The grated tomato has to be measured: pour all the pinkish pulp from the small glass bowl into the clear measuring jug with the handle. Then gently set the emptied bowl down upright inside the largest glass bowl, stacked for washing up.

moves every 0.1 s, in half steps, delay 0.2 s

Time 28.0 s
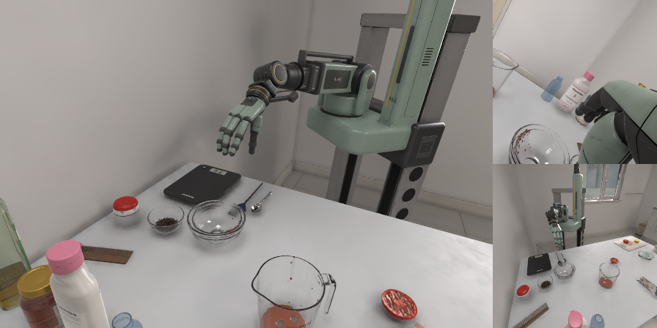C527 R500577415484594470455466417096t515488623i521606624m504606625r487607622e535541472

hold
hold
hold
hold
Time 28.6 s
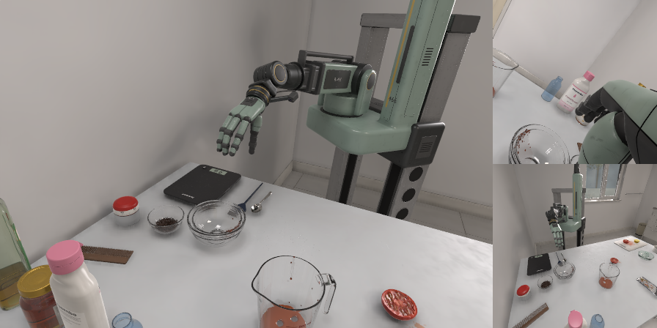C527 R500577415484594470455466417096t515488623i521606624m504606625r487607622e535541472

done
